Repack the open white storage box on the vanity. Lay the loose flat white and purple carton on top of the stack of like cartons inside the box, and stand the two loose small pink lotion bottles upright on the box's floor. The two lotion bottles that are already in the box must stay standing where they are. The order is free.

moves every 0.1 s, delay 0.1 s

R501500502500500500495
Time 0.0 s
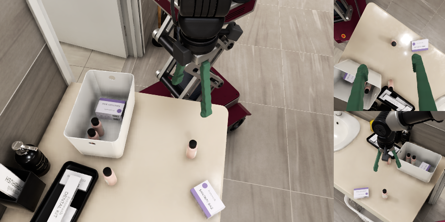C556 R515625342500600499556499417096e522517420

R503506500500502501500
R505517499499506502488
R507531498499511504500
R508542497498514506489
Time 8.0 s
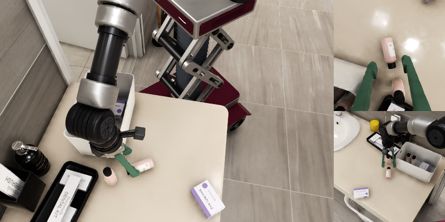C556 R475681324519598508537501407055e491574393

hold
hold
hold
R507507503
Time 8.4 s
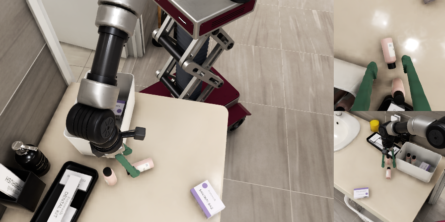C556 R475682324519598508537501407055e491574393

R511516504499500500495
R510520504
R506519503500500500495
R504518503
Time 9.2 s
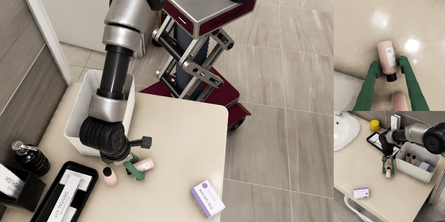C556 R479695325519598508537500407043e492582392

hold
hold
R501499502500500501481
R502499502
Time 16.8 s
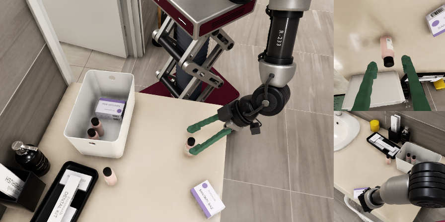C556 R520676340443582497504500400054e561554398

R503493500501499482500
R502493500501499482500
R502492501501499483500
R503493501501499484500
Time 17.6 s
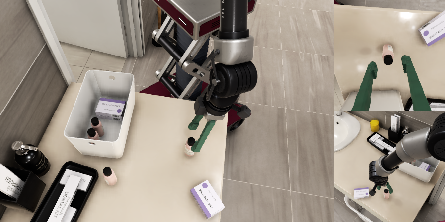C556 R521671339480598499507500400054e532541399

hold
hold
R499509501500500500497
R498518501500500500494
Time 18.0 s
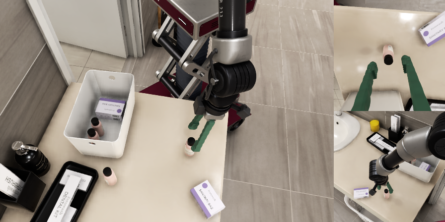C556 R520673339480598499507500400054e532542399

R497524501
R496525501500500500496
R497523501
R500517501499500500494
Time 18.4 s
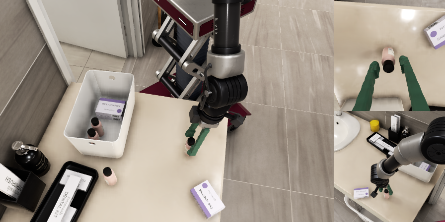C556 R518683339480598499507501400045e532549395

R501510501
hold
R501500501
R501500501500500500485
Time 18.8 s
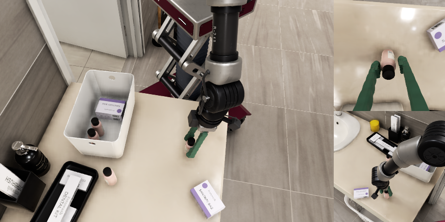C556 R518686339480598498507500400039e532551394

hold
hold
hold
hold
R501499501500500501490
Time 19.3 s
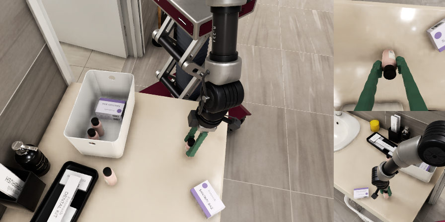C556 R518686339480598498507500400030e532551394

hold
hold
R501490501e481502499
R498479501e478494503
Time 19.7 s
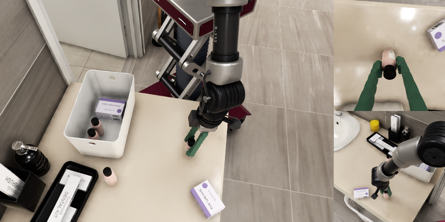C556 R518686339479598499507500400029e532550394

R490468502e476487507
R480462504500502500500e472483510
R470463504500503499500e466485510
R461467504501504500500e463490509
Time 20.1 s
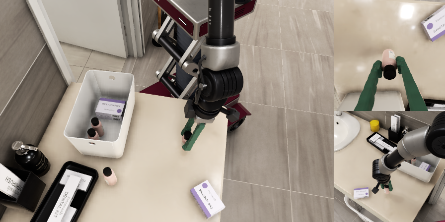C556 R510670340480598498504499400029e525539400

R457470504501505500500
R457470505500505500500
R458470505500504500500
R458471505500504501500
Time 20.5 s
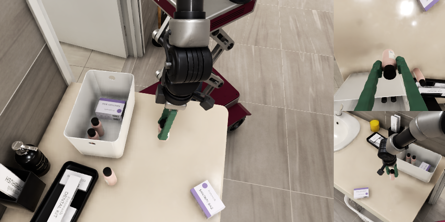C556 R493659341480598500498500400029e513532407

R457473504500505501500
R455476504500506500500
R453483505500505500500
R453490506500504501500
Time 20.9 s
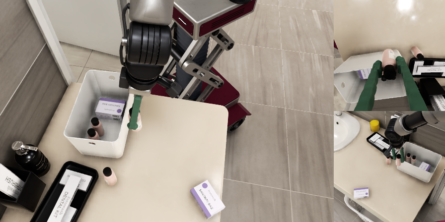C556 R473648343480598501491500400029e504529412

R462497505
R472500503500502501500
R485500502
hold
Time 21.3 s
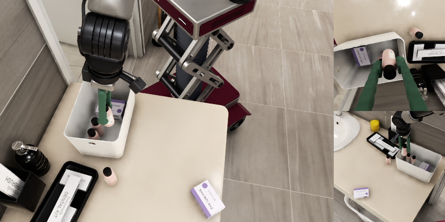C556 R458647345480598503487500401029e498532413

hold
hold
R499509502
R497521503
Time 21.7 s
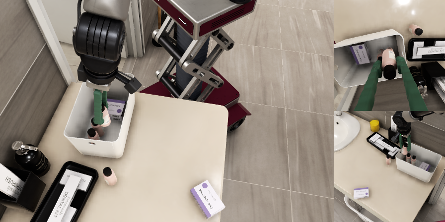C556 R457647344480598502487500401029e497532412

R495533503
R494539503
R496541503
R498541503e480539484
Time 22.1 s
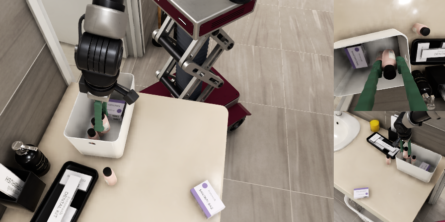C556 R454662345480598503487500401029e495541407

R499538502e481539485
R499535501
R501528501
R502520502
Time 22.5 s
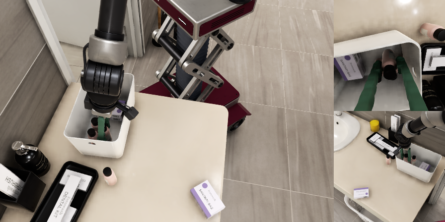C556 R453679346480598503487500401029e492551402

R501514501
R501510501
R502506501
hold
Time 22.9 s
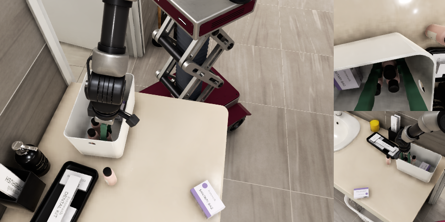C556 R453685346480598503487500401029e492554400

hold
R502500501500500499510
R502500501500500500507
R501500501
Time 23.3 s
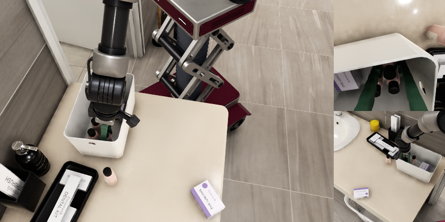C556 R453685346480598503487500401039e492554400

hold
hold
hold
R503486501
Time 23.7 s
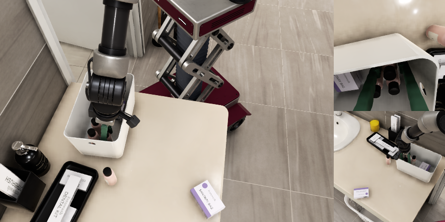C556 R453686346480598503487500401036e492554400

R505472500
R507458500
R509451500
R510448494
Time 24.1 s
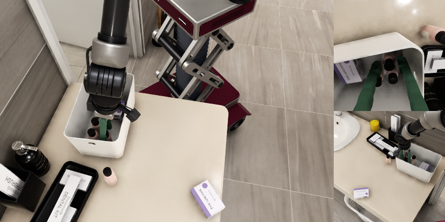C556 R455672346480598502487499401036e495543405

R511450488501498500505
R509464482501492500500
R506480477500486500509
R503491471500482500500
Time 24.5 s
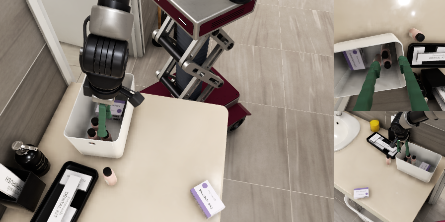C556 R459654339480598501495500400045e497538408

R503495468500481500506
R504500469500481500500
R504504473500481500500
R503510478500481500500
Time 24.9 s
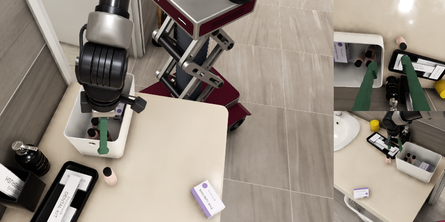C556 R460653326480598496523501403052e495546404

R502517481499481500500
R503524487499481500500
R502527493499482500503e479537492
R502525498499485500500
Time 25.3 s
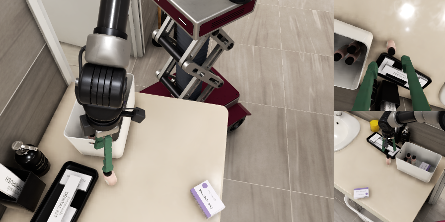C556 R460662318482598491550501413052e491554401

R502520501499489500500
R503511501499494500500
hold
hold
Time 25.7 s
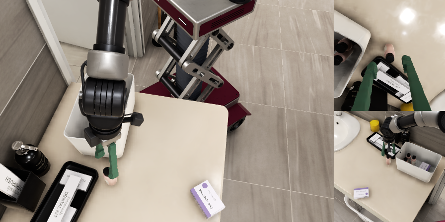C556 R460669318484598488561500421055e488557400

hold
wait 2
R500509500500500500496
R499521498500500500493
R498529497
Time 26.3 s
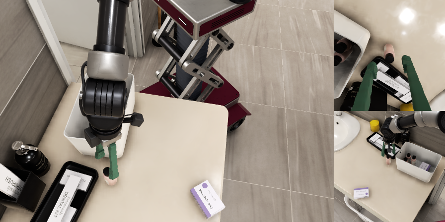C556 R460672317484598488561500421049e488561399

R498530497500499500496
R499525499
R501519500499500501494
R502510501
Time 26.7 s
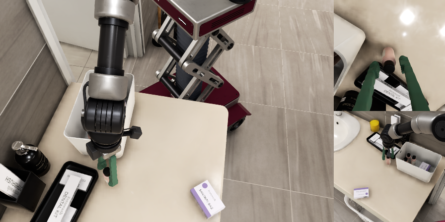C556 R458684316485598488561500421040e487570396

R502503502
R501499502500500500500
hold
R502499501500500500485
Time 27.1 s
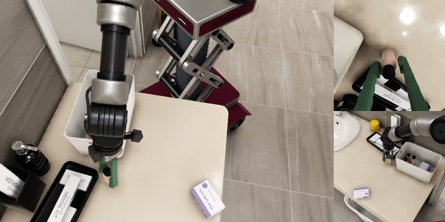C556 R459686316484598488561500421038e488571396

hold
hold
hold
R502499502500500500492
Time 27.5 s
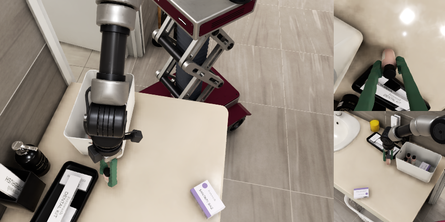C556 R459686315484598488561500421029e488571396

hold
hold
R501490502
R501479502
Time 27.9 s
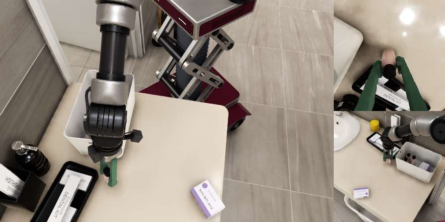C556 R459685316484598488561500421029e487570396

R502465503
R502456505
R502450507
R502450510
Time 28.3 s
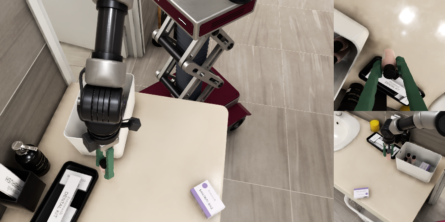C556 R459668317484598488561500421029e488557401

R502451515
R502454522e490479517
R501460532
R501470540
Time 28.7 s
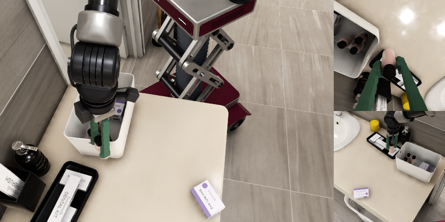C556 R459647329484598487561500421029e488539411

R502483547
R501494550
R501502551
R501505547
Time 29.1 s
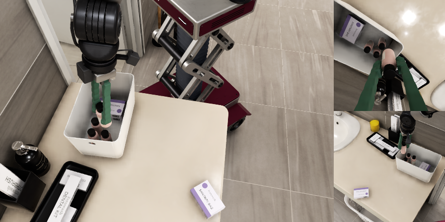C556 R459645347484598487561500421029e489525424

R501506539
R502505529
R502502516
hold
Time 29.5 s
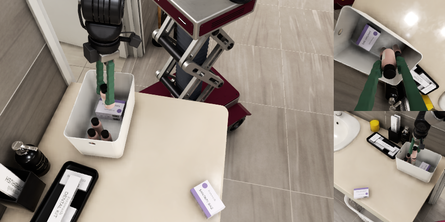C556 R459647360484598488561500421029e490520430

hold
R501500500
hold
hold
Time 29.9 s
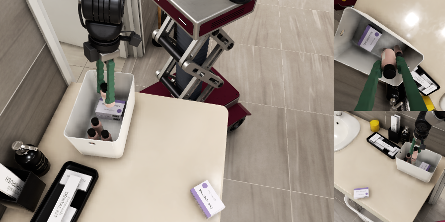C556 R458647360484598488561500421029e490520430

R500509500
R498520498
R496532496
R494539496e477537475
R496542498499500501500e478539475
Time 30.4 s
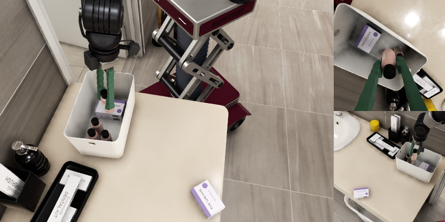C556 R457658358485598489561500421029e486528422

R498540499e482538476
R500537499e485537478
R500535500e486537480
R501528501e487533484
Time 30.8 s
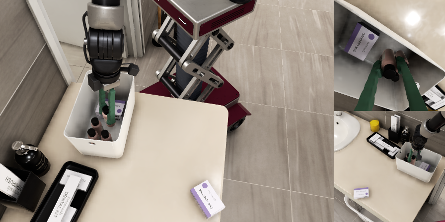C556 R455675357484598488561500421029e484539414

R501521501e487528488
R502514501
R502511501
R501506502
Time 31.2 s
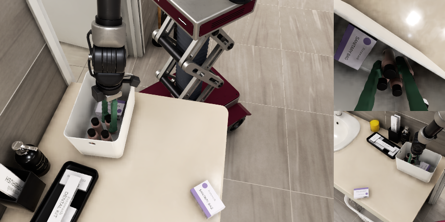C556 R455684357484598488561500421029e485544410

hold
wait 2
R502500501
R502501501
R502503501
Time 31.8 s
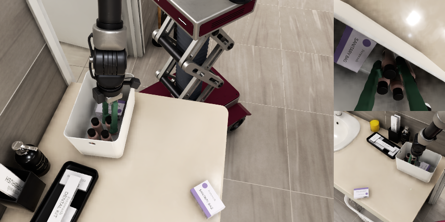C556 R455685357484598488561500421029e485544410

R502499501
hold
hold
hold
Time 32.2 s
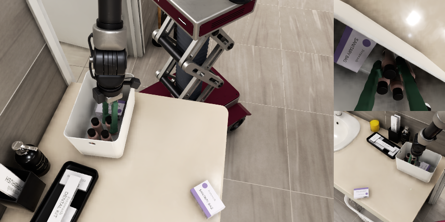C556 R455685357484598488561500421029e485544410

hold
hold
R501499501500500500510
R502499501500500500507
hold
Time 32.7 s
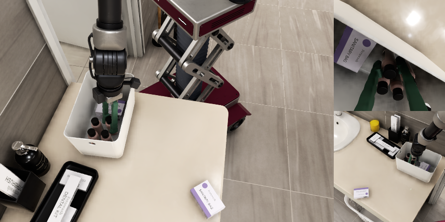C556 R455685357484598488561500421038e484544410

hold
hold
R501500501
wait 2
R503488502
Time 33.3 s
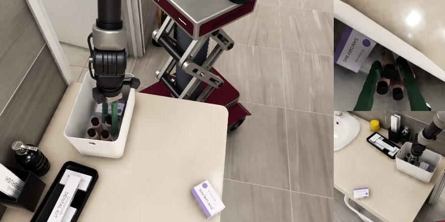C556 R455685357484598488561500421036e484544410

R504475503
R505461503
R506453504
R507449504
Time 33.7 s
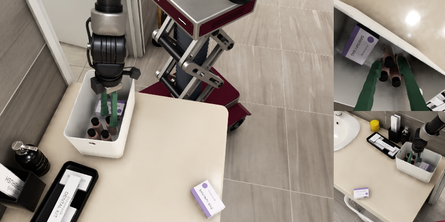C556 R456670358484598487561500421036e486533417

R508448504
R515452497
R522461491501499500505
R522478487501492500500
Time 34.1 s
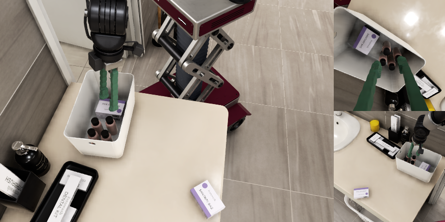C556 R462650357484598487561500421037e491522426

R519493487500485500509
R520504485500482500500e481519489
R525510481500481500504
R529513478500481500500
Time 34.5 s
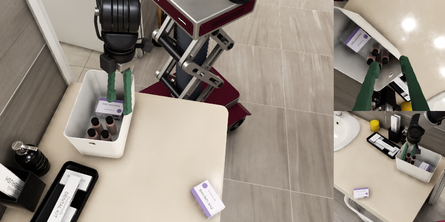C556 R471650350487598485579500438050e490524425

R531515476500482500505
R531515476500482500500
R531515476499482500505
R531515477499482499500
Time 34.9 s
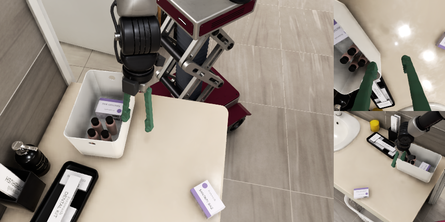C556 R484657339492598482593501462059e491531416

R531515477499482499504
R531515477499482500500
R531515477500482500505
R532514476500482500500
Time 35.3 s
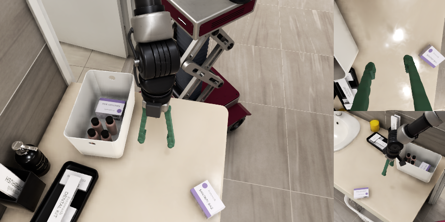C556 R498665327499598481600500492068e492541408

R531515476499482500505
R531515476499482500500
R531515477499482500504
R532515477499482500500
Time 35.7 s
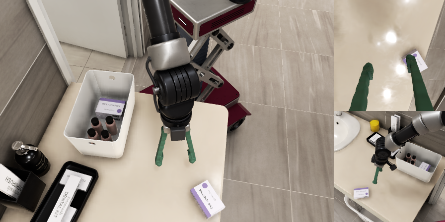C556 R510671318503598481599500516077e494553400

R531515477499483500505e499547481
R530514477499483500500
R528514478499483500500
R524511483499486500500
